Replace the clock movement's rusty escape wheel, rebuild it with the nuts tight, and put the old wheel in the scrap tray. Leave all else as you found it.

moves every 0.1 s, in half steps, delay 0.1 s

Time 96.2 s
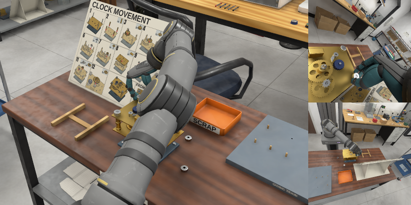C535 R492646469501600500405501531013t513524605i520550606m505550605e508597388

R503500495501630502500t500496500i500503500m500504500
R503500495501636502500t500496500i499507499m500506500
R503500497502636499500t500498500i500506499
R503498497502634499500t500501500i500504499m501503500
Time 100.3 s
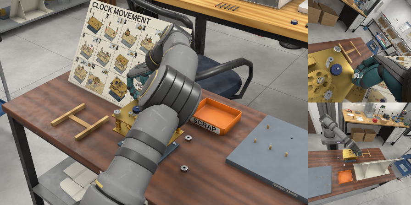C535 R493645469501600501406501534010t512526604i520549605m504549605e508595387

Rt500503500i500499500m500499500
R501500497498506501500t499500500i500501500m500501500
R501498497498548501500t499499500i500501500m500502500
R501500497498590501500t499499499i500502500m500503500
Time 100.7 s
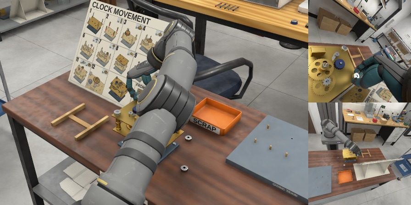C535 R492646469500600501403500523012t512525605i520550605m504549606e508597388

R503500497500622500500t500498499i500503500m500503500
R503500495501634502500t500497499i500504500m500504500
R503500495500638500500t500497500
R503500497502636499500t500498500i500503500m500504500
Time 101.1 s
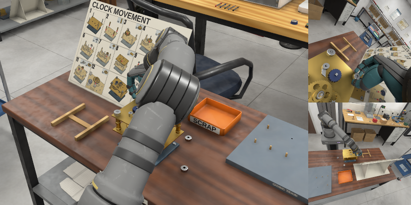C535 R492646469501600499432501574018t512522604i520553605m504553605e507581376

R504498499502632499500t501501500
R504498499504628501500
R504496499503626501500m500503501
R503494501504626499500
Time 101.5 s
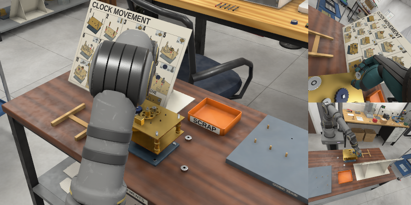C535 R492646469500600498504502600021t512522604i520556605m504555605e488569371

R505494503501628497500
R507494502503632495500
R505494503503636495500t500500501
R501494502501638496500m501499500
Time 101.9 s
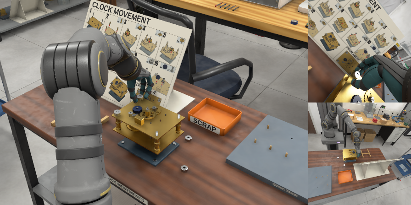C535 R493646469498600499570502572022t512522604i520556605m504558605e472571375

R501496502501636496500
R498498501499634496500
R497500499499606498500t500505500i500495500m500495500
R497502497499562498500t500506500m500495500
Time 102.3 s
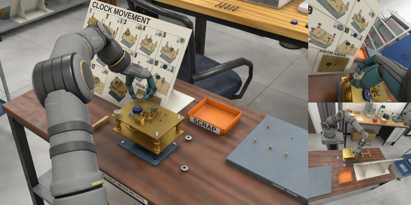C535 R493645469499600500600501491022t512522605i520556605m505557605e465591392

Ri500495500m500494500
Rt501500500i500495500m500494500
R501500497498502501500t500502499i500499499m500499499
Rt500508498i499497499m500498499
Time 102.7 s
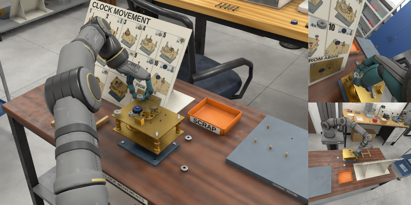C535 R493646469500600500596500474013t513526605i520552606m505551606e466595394

Rt501514496i499495498m500497498
Rt501515495i499493498m500494497
hold
Ri498492498
R504498499500474500500
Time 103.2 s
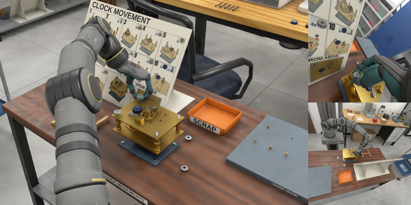C535 R492646469500600500596500473010t513528604i521551605m505551605e466596395

R504498499500434500500
R502498499500396500500
R501498497500374500500t501510497i499496498m500497499
R501498497500366500500t501512497m500496499
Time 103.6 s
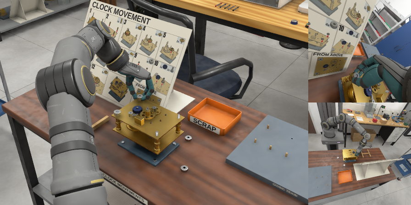C535 R493646469500600500600500503011t512527604i520550605m505550605e464586388

R499500498501364502500t501514496i499495498
R499500498501366502500t501515495i499493498m500495498
R499500498501368502500
R499502498500374500500t501513496
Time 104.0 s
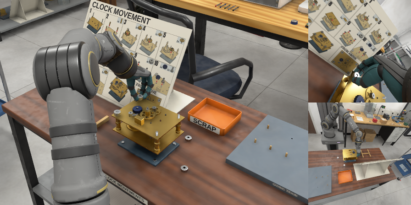C535 R493646469499600499569501572011t513528604i520551605m505551605e471571375

R501502497500378500500m499493497
R502502499500380500500
R500500500501376502500
R501498502501370504500
